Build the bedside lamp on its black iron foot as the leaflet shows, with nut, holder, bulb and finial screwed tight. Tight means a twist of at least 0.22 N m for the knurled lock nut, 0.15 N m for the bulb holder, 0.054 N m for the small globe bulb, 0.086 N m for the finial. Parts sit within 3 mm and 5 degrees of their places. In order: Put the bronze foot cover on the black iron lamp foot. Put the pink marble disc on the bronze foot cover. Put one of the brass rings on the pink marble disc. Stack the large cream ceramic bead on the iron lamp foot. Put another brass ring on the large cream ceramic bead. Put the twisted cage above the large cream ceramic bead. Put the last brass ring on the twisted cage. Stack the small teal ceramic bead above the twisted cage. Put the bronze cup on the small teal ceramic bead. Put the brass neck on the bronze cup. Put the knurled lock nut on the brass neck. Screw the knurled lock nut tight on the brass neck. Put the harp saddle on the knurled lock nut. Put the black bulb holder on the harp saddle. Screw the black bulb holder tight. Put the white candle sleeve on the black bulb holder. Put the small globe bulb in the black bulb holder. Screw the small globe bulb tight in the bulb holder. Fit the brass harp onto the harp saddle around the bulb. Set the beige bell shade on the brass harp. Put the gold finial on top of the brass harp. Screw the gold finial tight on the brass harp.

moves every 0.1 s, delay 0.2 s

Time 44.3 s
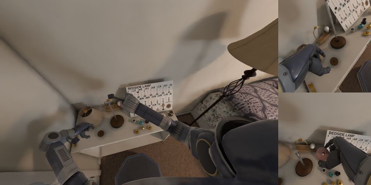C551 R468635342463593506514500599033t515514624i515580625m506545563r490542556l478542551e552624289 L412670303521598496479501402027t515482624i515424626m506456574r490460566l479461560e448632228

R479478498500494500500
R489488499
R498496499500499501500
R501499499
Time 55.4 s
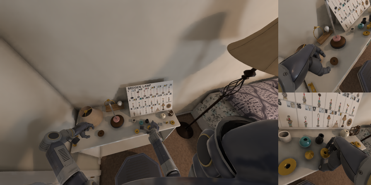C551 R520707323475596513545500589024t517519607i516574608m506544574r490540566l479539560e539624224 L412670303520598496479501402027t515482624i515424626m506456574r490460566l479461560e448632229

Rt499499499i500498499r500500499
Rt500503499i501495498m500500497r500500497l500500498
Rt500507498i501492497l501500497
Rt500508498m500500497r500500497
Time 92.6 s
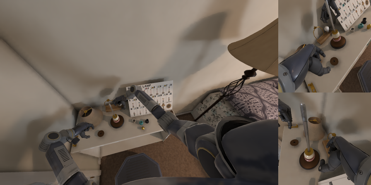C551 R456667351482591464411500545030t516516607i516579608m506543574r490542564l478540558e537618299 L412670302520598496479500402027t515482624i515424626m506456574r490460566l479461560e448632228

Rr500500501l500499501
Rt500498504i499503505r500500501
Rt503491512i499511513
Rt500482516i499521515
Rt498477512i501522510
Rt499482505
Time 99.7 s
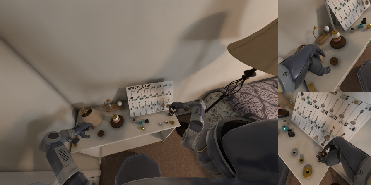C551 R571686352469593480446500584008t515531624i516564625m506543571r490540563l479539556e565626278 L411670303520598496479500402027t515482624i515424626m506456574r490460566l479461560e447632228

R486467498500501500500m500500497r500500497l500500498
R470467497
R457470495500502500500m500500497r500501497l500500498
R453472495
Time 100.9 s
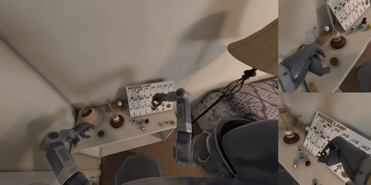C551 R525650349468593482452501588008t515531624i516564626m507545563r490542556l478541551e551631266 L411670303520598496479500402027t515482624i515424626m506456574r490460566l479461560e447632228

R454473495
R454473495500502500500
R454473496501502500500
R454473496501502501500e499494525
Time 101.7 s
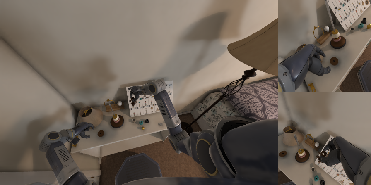C551 R484627346467593484456500590008t515531624i516564626m507545563r490543556l478542551e549628279 L412670303520598496479500402027t515482624i515424626m506456574r490460566l479461560e448632228

R454473495
R455474495500502501500
R461477495500502501500
R470481496
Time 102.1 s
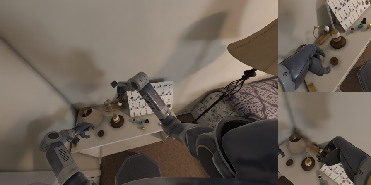C551 R463615344466593485459500591008t515531624i516564626m507545563r490543556l478542551e542622294 L412670303520598496479500402027t515482624i515424626m506456574r490460566l479461560e448632228

R482487497t503511497
R493494498
R499498499
hold
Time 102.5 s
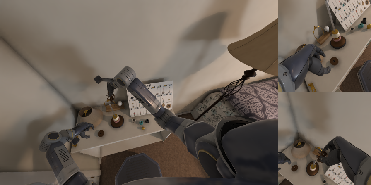C551 R452609343466593485461500592008t515531624i516564626m507545563r490543556l478542551e533615302 L412671303520598496479500402027t515482624i515424626m506456574r490460566l479461560e448632228

hold
hold
hold
hold
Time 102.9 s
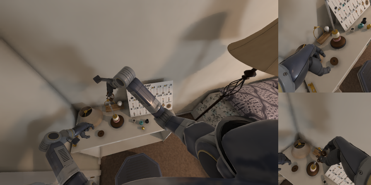C551 R451608343466593485461500592009t517531624i516564626m507545563r490543556l478542551e532614302 L412670302520598496479500402027t515482624i515424626m506456574r490460566l479461560e448632228

R503499499
hold
R502499499500501500500
Rt500511497i501488496
hold
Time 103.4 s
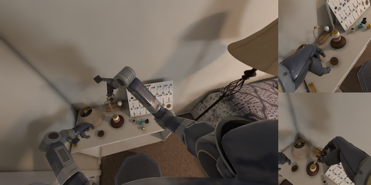C551 R452608343466593485461500592009t517531624i516564626m507545563r490543556l478542551e532615302 L412670303520598496479500402027t515482624i515424626m506456574r490460566l479461560e448632228

R500499498
R498499493502500500500
R495499487503500500500
R493500484503500500500
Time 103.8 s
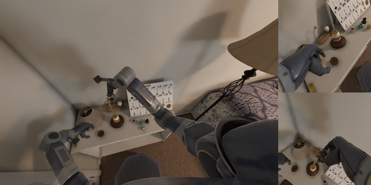C551 R452608343466593485461500592009t516531624i515564625m507545563r490543556l478542551e532615302 L412670303520598496479500402027t515482624i515424626m506456574r490460566l479461560e448632228

R494501485
R496503490501500500500
R499504495
R501505499
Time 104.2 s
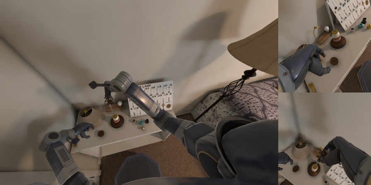C551 R449609337466593489462497592009t516531624i515564625m507545563r490543556l478542551e531616300 L412670303520598496479500402027t515482624i515424626m506456574r490460566l479461560e448632228

R502506500
R502506499
R501505499
R501503499501500500500
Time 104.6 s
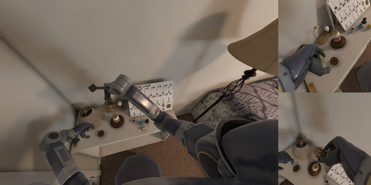C551 R448612336466593489461497592009t516531624i515564625m507545563r490543556l478542551e532617298 L412670303520598496479500402027t515482624i515424626m506456574r490460566l479461560e448632228

R501501499
hold
hold
hold
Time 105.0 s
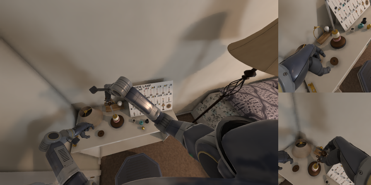C551 R448613336466593490462496592009t516531624i515564625m507545563r490543556l478542551e532618297 L412670303520598496479500402027t515482624i515424626m506456574r490460566l479461560e448632228

R501508499
R501518499
R501524499
R501525499500500500500
R501520499
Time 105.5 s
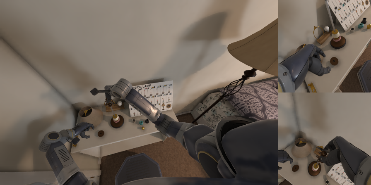C551 R448618336466594490461496592009t516531624i515564625m507545563r490543556l478542551e534620295 L412670303520598496479500402027t515482624i515424626m506456574r490460566l479461560e448632228

R501512499
R502508499
R501507499t500511497
R501504499
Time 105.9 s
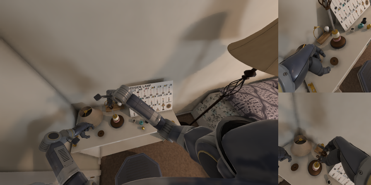C551 R448626336466594490461496592009t516531624i515564625m507545563r490543556l478542551e536623290 L412670303520598496479500402027t515482624i515424626m506456574r490460566l479461560e448632228

R501501499
R501500499
hold
hold
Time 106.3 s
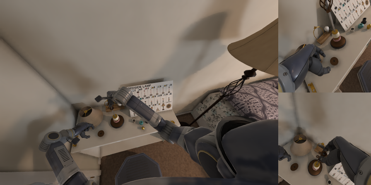C551 R448629336466594490461496592009t515531624i515564625m507545563r490543556l478542551e537624289 L412670303520598496479500402027t515482624i515424626m506456574r490460566l479461560e448632228

hold
R501508499e504501499
R501517499
R501524499
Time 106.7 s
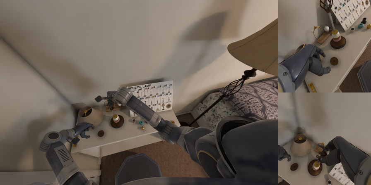C551 R448629336466594490461496592009t515531624i515564625m507545563r490543556l478542551e537624289 L412670303520598496479500402027t515482624i515424626m506456574r490460566l479461560e448632228

R501530499
R501536499
R501539499
R502533499
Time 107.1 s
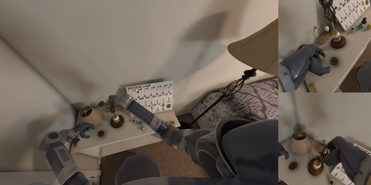C551 R448642336466594489461496592009t515531624i515564625m507545563r490543556l478542551e540626285 L412670303520598496479500402027t515482624i515424626m506456574r490460566l479461560e448632228

R502523499
R501515499
R501511499
R501505499
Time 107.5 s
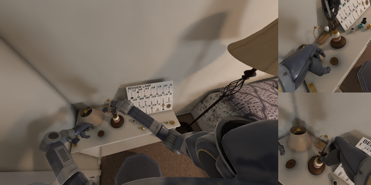C551 R448654336466594489461496592009t515531624i515564625m507545563r490543556l478542551e542629279 L412670303520598496479500402027t515482624i515424626m506456574r490460566l479461560e448632228

hold
R501499499
hold
Rt500509498i502491498
Rt500503499i501497499
R501499499500499500500t500499500i500501500
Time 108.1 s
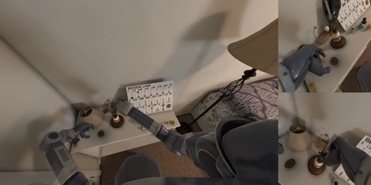C551 R448657336466594490461496592009t515531624i515564625m507545563r490543556l478542551e542629278 L412670303520598496479500402027t515482624i515424626m506456574r490460566l479461560e448632228

Rt500498500i499502500
R502499500t500497500i499503500
R506496502500501500500t500496500i500504500
R512493504t500492500i500507500m500501503r500498503l501498503
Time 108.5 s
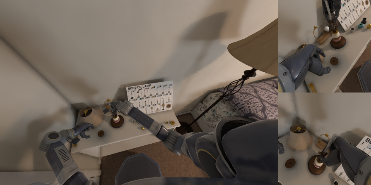C551 R448657336466594489461496592012t515529624i515567626m507545563r490543556l478542551e542629278 L412670303520598496479500402027t515482624i515424626m506456574r490460566l479461560e448632228

R518489506i500505500m500498507r500496505l500499503
R522486508i500503500m500498508r500499505l501498505
R524482509m500499507r500499503l500499503
R525482509m500501505r500500502l500500502
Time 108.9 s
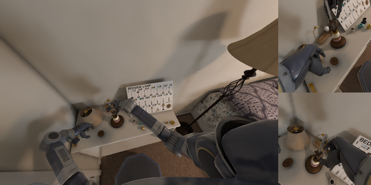C551 R454653339466594490461496592022t515522624i515573626m507544567r490540559l478541554e544629277 L412670303520598496479500402027t515482624i515424626m506456574r490460566l479461560e448632228

R520485508r500500502l500500502
R514489505r500500502
R507494502r500500502
R503498500r500500502l500500502
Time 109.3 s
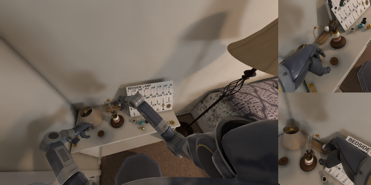C551 R462647342466594490461496592023t515521624i515573626m507544573r490541562l478540556e546630276 L412670303520598496479500402027t515482624i515424626m506456574r490460566l479461560e448632228

Rr500500502
Rr500500502
hold
Rt500496501i500505501
Rt500487502i500515502
Rt500476500i500524500l501499500
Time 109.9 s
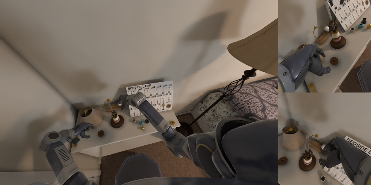C551 R464646343466594490461496592023t515521624i515573626m507544574r490541566l478540559e546630276 L412670303520598496479500402027t515482624i515424626m506456574r490460566l479461560e448632228

Rt500473498i500526497
Rt500479497
hold
hold
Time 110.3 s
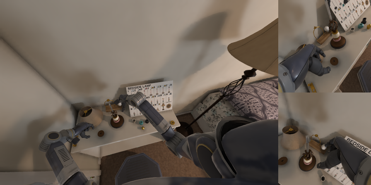C551 R464646343466594490461496592056t515499625i515597626m507544574r490540566l479539559e546630276 L412670303520598496479500402027t515482624i515424626m506456574r490460566l479461560e448632228

hold
R509503498t500508501i500496501
R519507497500499500500t500516501i500488501
R531512494500498500500t500515499i500488501
